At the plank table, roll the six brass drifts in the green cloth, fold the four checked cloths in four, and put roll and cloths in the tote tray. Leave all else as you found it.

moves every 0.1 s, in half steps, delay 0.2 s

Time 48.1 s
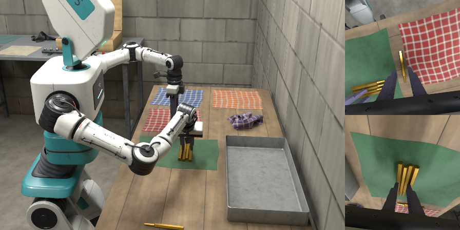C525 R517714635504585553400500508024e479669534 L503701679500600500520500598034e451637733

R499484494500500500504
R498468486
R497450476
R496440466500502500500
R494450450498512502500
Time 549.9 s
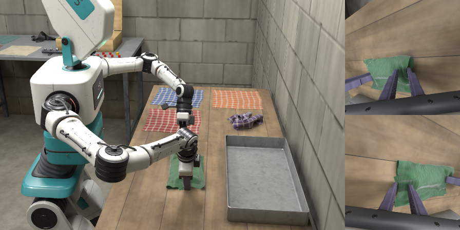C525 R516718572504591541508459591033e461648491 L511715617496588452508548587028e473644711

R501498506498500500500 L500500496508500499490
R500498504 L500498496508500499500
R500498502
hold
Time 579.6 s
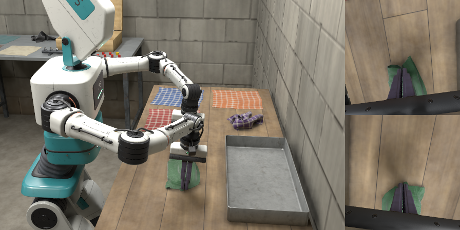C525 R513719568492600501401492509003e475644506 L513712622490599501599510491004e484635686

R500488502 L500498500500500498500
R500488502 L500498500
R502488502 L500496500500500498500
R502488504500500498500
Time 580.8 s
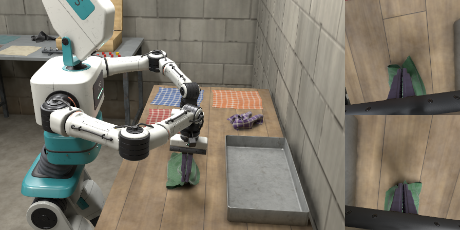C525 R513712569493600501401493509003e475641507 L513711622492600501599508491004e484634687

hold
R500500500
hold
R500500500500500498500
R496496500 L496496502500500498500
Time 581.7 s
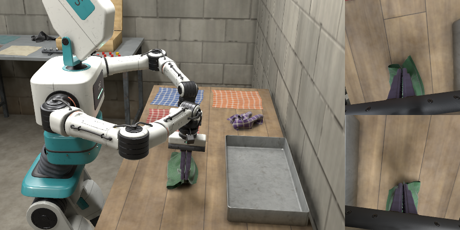C525 R512710569495600501401495509003e475640506 L512710622495600501599505491004e483633688

R490492499500500496500 L492492503500500496500
R488492499499500494500 L490494503500500496500
R488492499499500494500 L488494503499500494500
R488494499500500496500e495490491 L490494501499500494500
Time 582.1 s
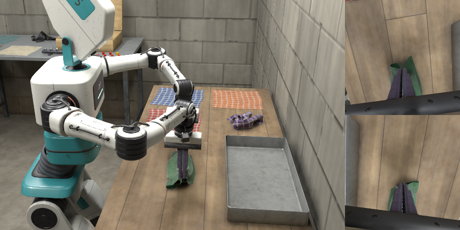C525 R510708569499600500400499509003e473639504 L511708622499600500600501491004e482632691

R488494499500500496500 L490496501500500496500
R488496499500500496500 L488498501502500496500
R488498499500500496500 L488498503501500494500
R488496501500500496500 L490496503
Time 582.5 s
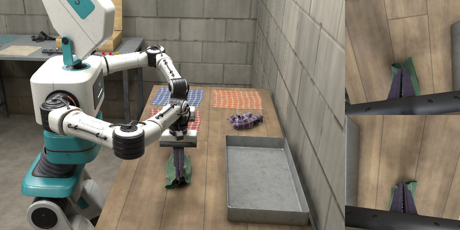C525 R508707569503600500401503509003e472637502 L508707622503600499600497491003e482631693

R486496502500500496500 L488496501500500496500
R488496499500500496500 L488498501500500496500
R488496499500500496500 L490498501500500496500
R488498501500500496500 L490496501500500496500
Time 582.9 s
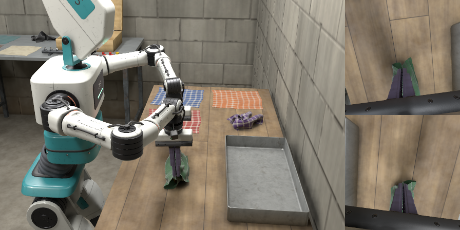C525 R505706569507600499401507509003e471637501 L506707623507600500599493491003e481630695

R490498501500500496500 L490496501500500496500
R492498501
hold
hold
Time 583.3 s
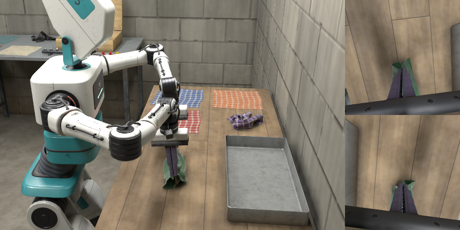C525 R503706569510599499401510510003e470636499 L504706623510599499599490491003e480629696

hold
R494498499500498498500 L492498501500500498500
R490500499500498496500 L488500501500500496500
R488500501500500496500 L488500501500500496500
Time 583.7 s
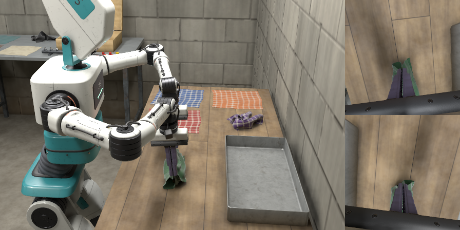C525 R503706569510599499401510509003e470636499 L504706623510599499599490491003e480629696

R488500501500502496500 L488500501500500496500
R488500499500500496500 L488500503500500496500
R486500500500500496500 L488498503500500496500e496490502
R486500502500500496500 L488498501502500496500
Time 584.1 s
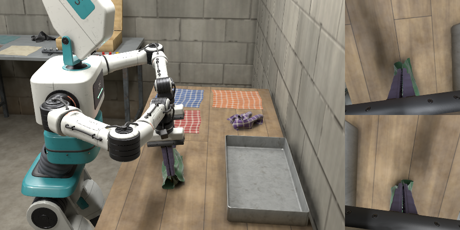C525 R500706569514599499401514509003e469636498 L501707623514599498599486491003e480629697

R486500502500500496500 L486500502500500496500
R486500500500500496500e498494498 L486502502500500496500
R486500500500500496500e498494498 L486502504500500496500
R486500502500500496500e498496496 L486500502
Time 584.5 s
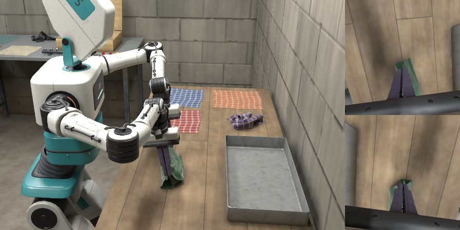C525 R497706570517599499402517509003e468637497 L498707624517598498598483491003e479628698

R486502502500500496500 L486502502500500496500
R488502499500500496500 L488500501
R488502499500500496500 L488500501500500496500
R486504500 L488502501502500496500
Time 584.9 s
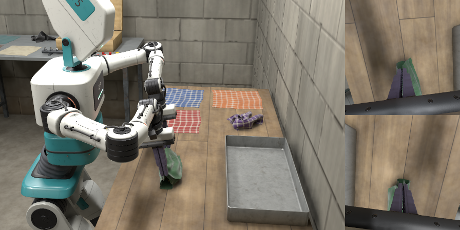C525 R494706570521598498403521509003e468636497 L496707624521598498597479491003e479628699

R486502502500500496500 L488504501500500496500
R488502501 L488502501500500496500
R488502501500500496500 L486502502
R488504501 L488502501500500498500
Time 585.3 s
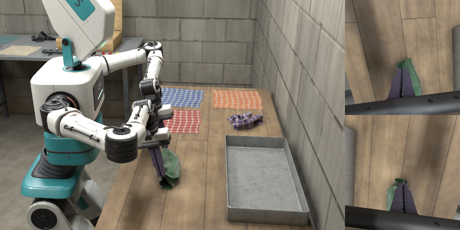C525 R491707570524597498403524509003e468637497 L493708624524597498597476491003e479628700

R488504499500500496500 L490504501500500496500
R488502499 L490504501500500496500
R490502499500500498500 L490502499
R494502501 L494500501
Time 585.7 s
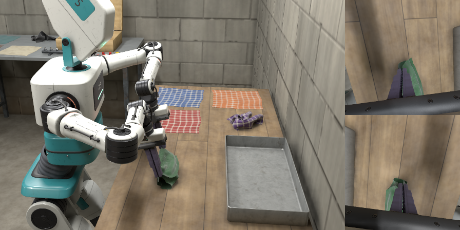C525 R489708570526596498404526509003e468637497 L491708625526596497596473491003e479628700

L496500500
L498500500
hold
R498500500
R494502501 L494502501
R488502499500500502500 L490504501500500502500
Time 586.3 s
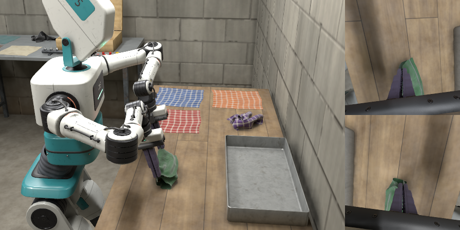C525 R488708570527596498404527509003e468637497 L490709625527596497596473491003e479628700

R486504500500500504500 L488504501500500504500
R486504502500500504500 L486502502500500504500
R484504502500500504500 L486502502500500504500
R484504502499500506500 L488504501501500506500
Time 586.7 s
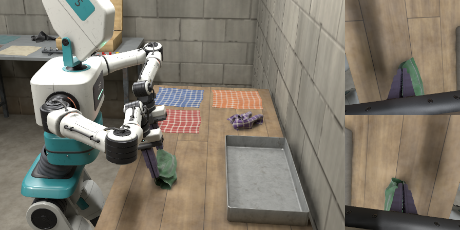C525 R486709570526597498404526509003e468638496 L488709625525597498596474491003e479629699

R486504500499500506500 L488504501501500506500
R486504500500500504500 L488504501500500504500
R484506500500500504500 L486504502500500504500
R484506502501500506500 L486506502501500506500
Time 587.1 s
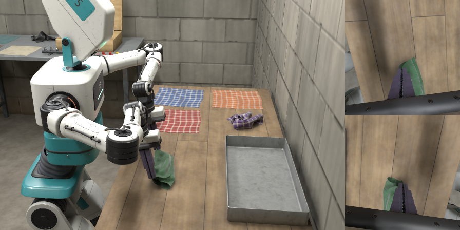C525 R483710570522598498403522509003e468638497 L485710625522598498597478491003e479629699

R486506502501500506500 L486506502501500506500
R486504502501500506500 L486506502501500506500
R486504500 L488506501501500506500
R486506502500500504500 L488504501
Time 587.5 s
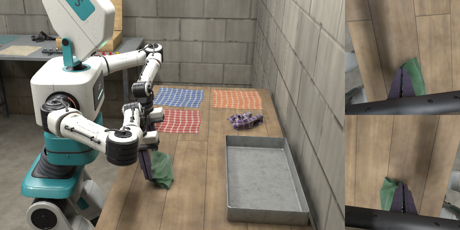C525 R480711571519598498402519509003e468639497 L483711625519598498598481491003e479630700

R488506501501500506500 L488504501500500504500
R488506501 L490506501501500506500
R492502499500500502500 L494504501
hold
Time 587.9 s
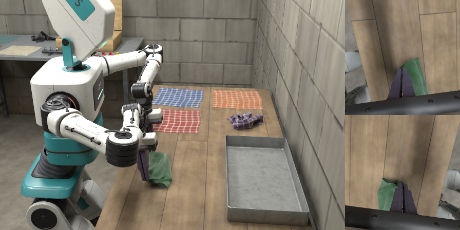C525 R477712571516599499402516509003e468640497 L480712625516599499598484491003e479631700

hold
hold
hold
hold
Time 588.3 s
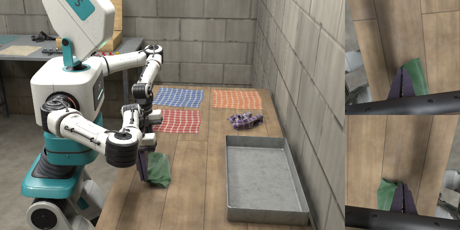C525 R476712571514599499401514509003e468640497 L479713626514599499599486491003e479632699

hold
R496504500 L498502500
R494508501 L496506500
R494510501 L496508500
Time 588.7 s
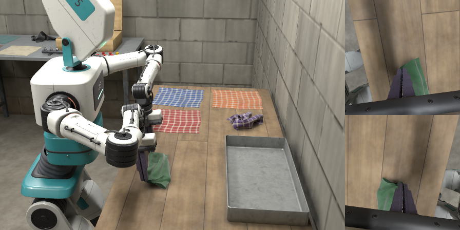C525 R476712571514599499401514509003e468640497 L479713626514599499599486491003e479632700

R494508501 L498508500e502496496
R494508499 L498508500
R494510499 L498508500
R496512500 L498510500
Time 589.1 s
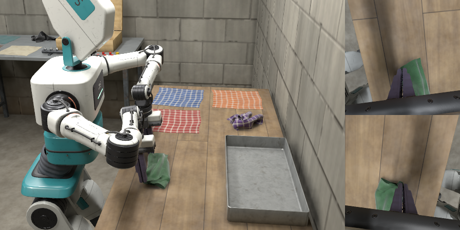C525 R475714571514599499401514509003e468641497 L479715626514599499599486491003e479632699

R496510500 L498508500
R496510500 L500508500
R498508500 L500508500
R500504500 L500506500
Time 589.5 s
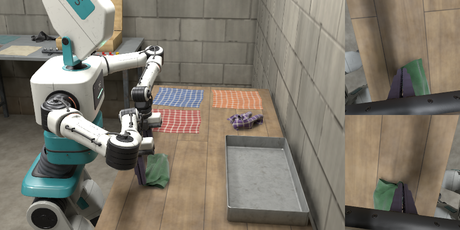C525 R474717571514599499401514509003e468642497 L479717626514599499599486491003e480632699

hold
hold
R500500500500500500515 L500500500500500500515
hold
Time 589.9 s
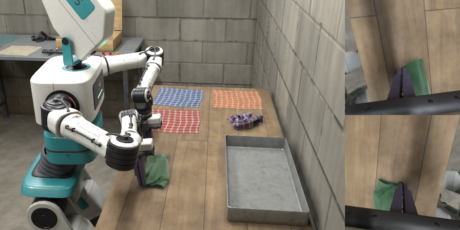C525 R474718571514599499401514509003e468643497 L479718626514599499599486491003e480633699

hold
hold
hold
R500500500
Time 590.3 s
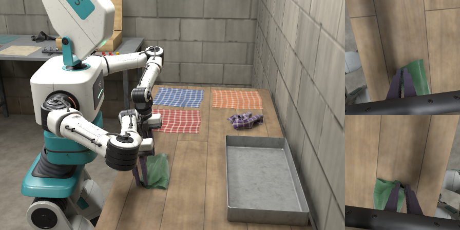C525 R474718571514599499401514509018e468643497 L479718626514599499599486491007e480633699

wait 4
R498494498500500502500 L498494502500500502500
R497488494500500504500 L499486506500500504500
R499482490501500506500 L499482508500500504500
R499480490503500506500 L501480510498500504500
R500478486505500505500 L502478514495500507500
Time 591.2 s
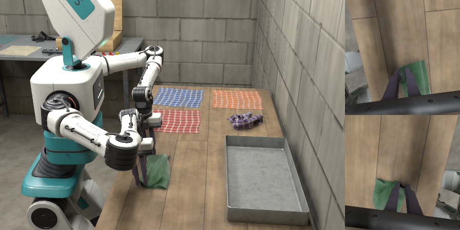C525 R473716570513599499401513509018e467642496 L478716626512599499599488491018e479632700

R502476484508498503500 L502476516493502507500
R502476484508498503500 L502476516493502505500
R502476484508500503500 L504476514493500505500
R502478484508500503500 L504478514493500505500
